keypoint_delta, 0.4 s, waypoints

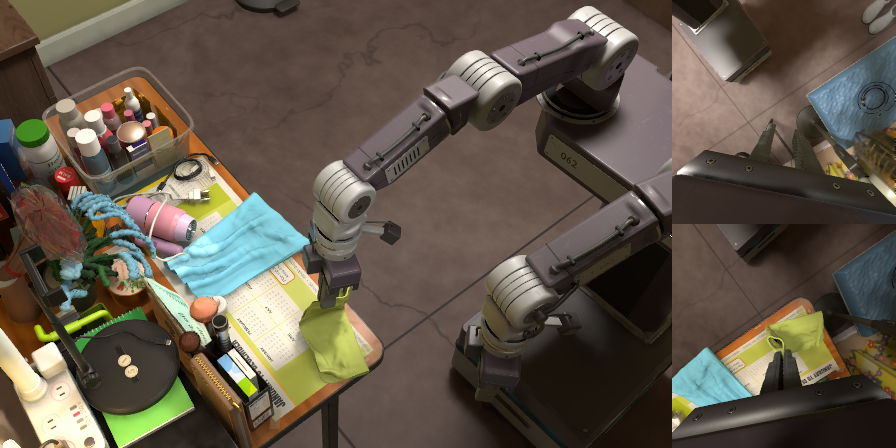R -12 1079 611, -10 99 -7, 30 -4 -95, 3. L 221 1042 451, 0 100 0, -16 0 -99, 30. Camera 1905, 0 82 57, 100 0 0

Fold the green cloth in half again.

R539541436461491505458495513 L500500500
